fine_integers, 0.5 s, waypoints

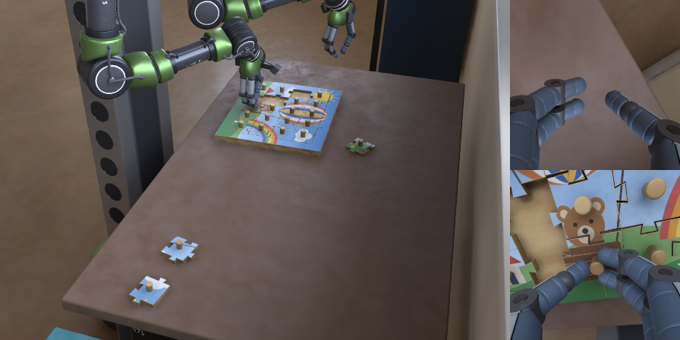R 235 111 43, 0 8 -100, 8 -99 -8, 7, tips 0 -13 145, 12 12 147, -12 10 147. L 354 450 81, 0 0 -100, 51 86 0, 18, tips 0 19 146, 12 -17 147, -12 -17 147. Base. Camera 928 -1207 852, -38 72 -58, 89 46 0
23464,11069,4347,-30607,-1154,-58,706,0,-1345,14503,1152,1159,14668,-1152,984,14693,35424,44996,8100,8262,30307,11,1846,0,1858,14591,1151,-1676,14654,-1152,-1719,14661,0,0,0

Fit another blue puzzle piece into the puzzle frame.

23507,11021,3939,-30407,-1280,-49,784,0,-1445,14503,1151,1259,14568,-1151,1184,14593,35422,44992,8102,8261,30307,9,1854,0,1865,14588,1151,-1688,14649,-1151,-1769,14667,19,13,1
